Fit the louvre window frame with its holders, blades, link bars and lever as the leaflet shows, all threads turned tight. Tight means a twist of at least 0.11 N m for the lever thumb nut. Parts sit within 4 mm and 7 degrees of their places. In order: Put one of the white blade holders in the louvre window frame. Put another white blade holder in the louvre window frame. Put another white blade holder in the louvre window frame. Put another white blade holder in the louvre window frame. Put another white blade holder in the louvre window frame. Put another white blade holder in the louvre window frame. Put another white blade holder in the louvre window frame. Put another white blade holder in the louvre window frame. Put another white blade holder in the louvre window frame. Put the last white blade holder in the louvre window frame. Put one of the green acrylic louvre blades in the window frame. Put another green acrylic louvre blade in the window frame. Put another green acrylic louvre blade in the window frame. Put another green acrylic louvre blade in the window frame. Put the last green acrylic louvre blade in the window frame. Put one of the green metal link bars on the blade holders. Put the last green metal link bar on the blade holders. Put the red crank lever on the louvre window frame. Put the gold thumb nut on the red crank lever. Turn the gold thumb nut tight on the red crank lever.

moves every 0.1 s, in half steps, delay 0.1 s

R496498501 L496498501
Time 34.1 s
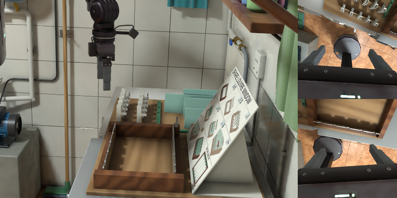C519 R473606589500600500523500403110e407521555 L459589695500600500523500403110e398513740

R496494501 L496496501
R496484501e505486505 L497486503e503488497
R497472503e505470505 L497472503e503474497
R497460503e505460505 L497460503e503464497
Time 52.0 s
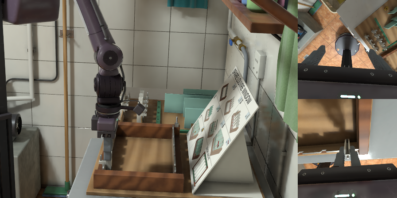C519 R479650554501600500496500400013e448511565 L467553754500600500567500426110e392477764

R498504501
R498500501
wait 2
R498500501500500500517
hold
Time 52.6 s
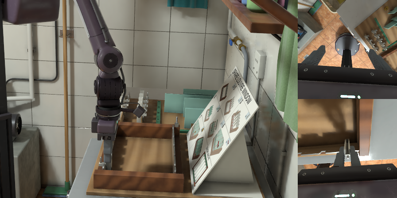C519 R479652554500600500496500400013e449512564 L467553754500600500567500426110e392477764

hold
hold
hold
hold
R496490501
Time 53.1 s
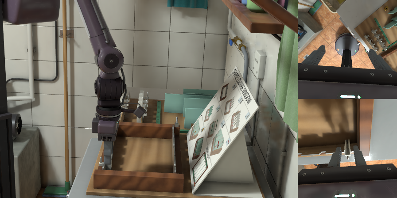C519 R479652554500600500497500400030e450513564 L468553754500600500567500426110e392477764

R496476501
R496458509500496500500
R498438530502492499500
R498440561500476500500
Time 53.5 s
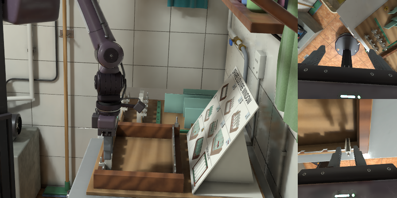C519 R479647555500600500498500400030e447508565 L468553754500600500567500426110e392477764

R499462594500450500500
R499482610500430500500e522484511
R500494606500418500500e529494509
R502498597502414499500
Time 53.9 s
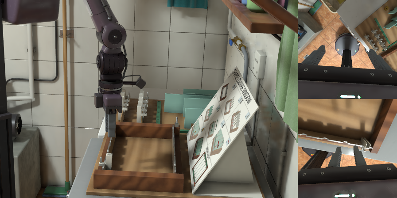C519 R479638573500600500532500405030e447500568 L467553754500600500567500426110e392477764

R499500594502414499500
R497500594500414500500
R499498594500414500500
R499498594500414500500e547528506
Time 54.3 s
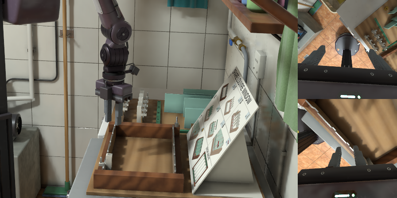C519 R480638594500600500584500445030e457500570 L468553754500600500567500426110e392477764

R499498594500414500500e547538506
R501498595500414500500e555546510
R499500594500414500500
R499500594501414498500
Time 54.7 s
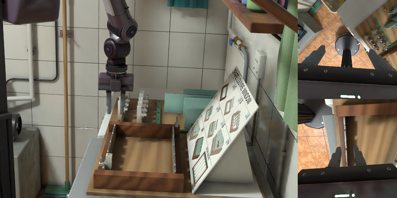C519 R481638615499600500600501509030e467508572 L467553754500600500567500426110e392477764

R499498594501414498500
R499498594500414500500
R501498593500414500500
R500498598499416498500
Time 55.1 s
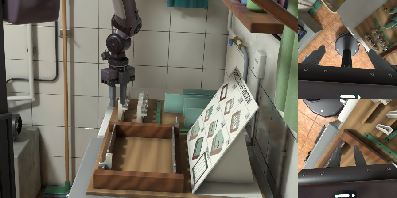C519 R481638636500600501572500569030e481521577 L468553754500600500567500426110e392477764

R500500604499416498500
R500502606500428500500
R499504602500450500500e555568593
R498508582500470500500e539550583
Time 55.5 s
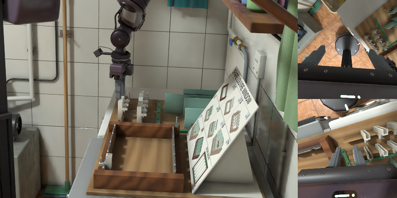C519 R482638659500600500518500598030e494540592 L468553754500600500567500426110e392477764

R497512551499488498500
R496510524
R495504505500500500500
hold
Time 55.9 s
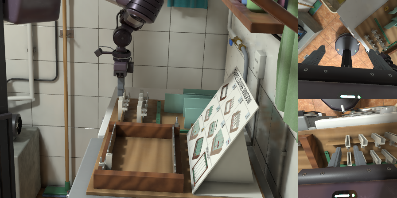C519 R482640672500600500505500600030e500548604 L468553755500600500567500426110e392476764

hold
hold
R498510501
R498522501
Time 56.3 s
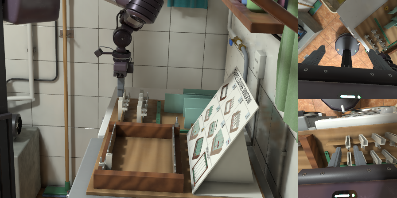C519 R482640672500600500504500600030e500548604 L468552754500600500567500426110e392476764

R498536501
R498546499
R496538499
R496522499
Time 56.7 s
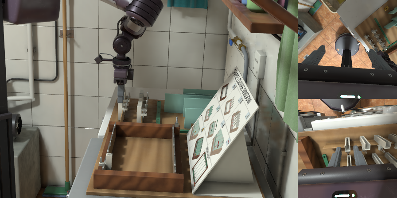C519 R482648672500600500504500600030e500551605 L468553754500600500567500426110e392476764

R498508501
hold
hold
R496498501500500500470
hold
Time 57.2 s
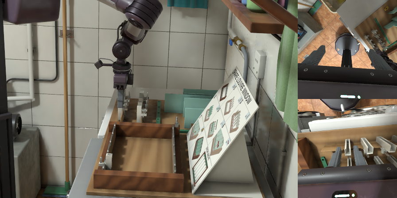C519 R482652672500600500504500600030e500552606 L468553754500600500567500426110e392476764

hold
hold
hold
hold
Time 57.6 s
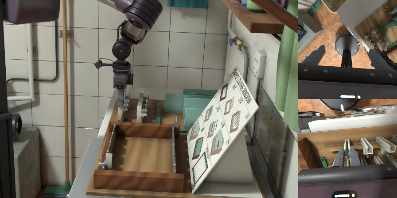C519 R482652672500600500504500600013e500552606 L468553754500600500567500426110e392476764

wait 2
R498488499
R498472499
R498446501
R497422497499502498500
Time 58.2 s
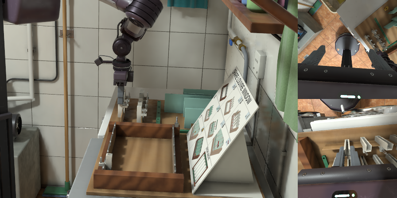C519 R482647672499600500504500600013e500551605 L468553754500600500567500426110e392476764

R497408480499508498500
R497406459500518500500
R497434428500542500500
R496468404498566501500
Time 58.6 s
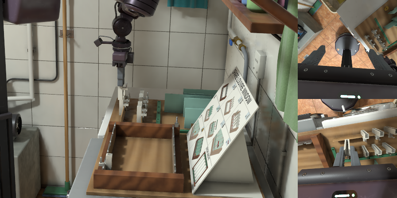C519 R482628666501600501515499599013e498542598 L468553754500600500567500426110e392476764

R496488402501580502500
R494496410501584502500
R496498416500584500500
R497498420500584500500e427436454
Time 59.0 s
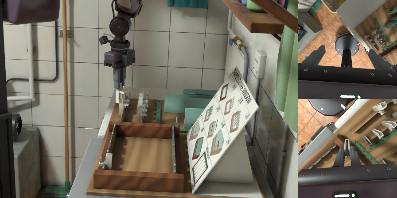C519 R482626644500600500570500572013e485525580 L467552754500600500567500426110e392476764

R497500420500584500500e425442461
R496500418500586500500e423444467
R496498416500586500500
R496498416500584500500
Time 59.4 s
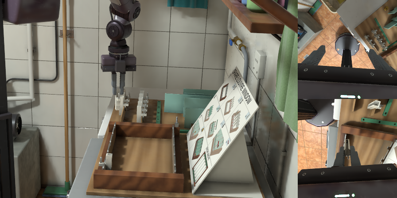C519 R481626626500600500599500514013e467511571 L467553754500600500567500426110e392477764

R497498416500584500500
R498498418500584500500e438470492
R496498418500584500500e440480494
R496500418500584500500e445484496
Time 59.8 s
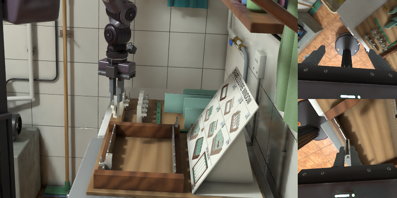C519 R481626608500600500587500450013e452501568 L467552754500600500567500426110e392477764

R496500418500584500500e449490497
R497498416500584500500e454496498
R496502410500584500500e460502497
R495510408500580500500e481500499
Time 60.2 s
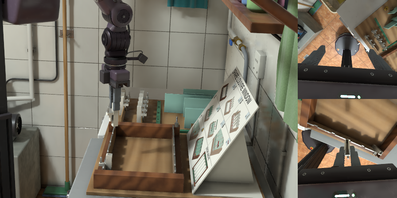C519 R481626589500600500538500408013e439498568 L467553754500600500567500426110e392477764

R496530416498562501500e514504498
R498546432498540501500
R499544459500520500500
R498532486
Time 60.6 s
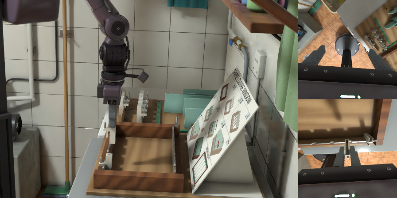C519 R481634572500600500498500400013e439500567 L468553754500600500567500426110e392477764

R496516499
R494502502498500499500
hold
hold
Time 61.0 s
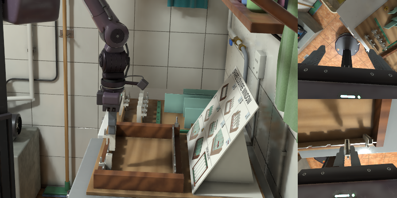C519 R481637572500600500497500400013e441503566 L467553754500600500567500426110e392477764

R499504498
R499510498
R498518499
R496526499
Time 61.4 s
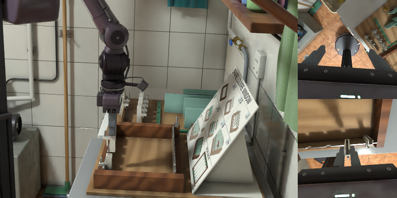C519 R481639571500600500497500400013e442504566 L468553754500600500567500426110e392477764

R494528500
R492528502
R492528500
R496530499
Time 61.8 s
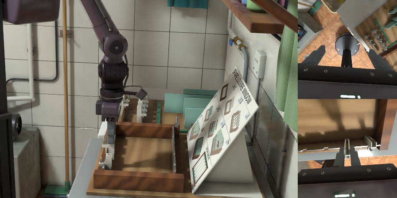C519 R480646571500600500497500400013e446508565 L467553754500600500567500426110e392477764

R496526501
R498518501
R496512501
hold
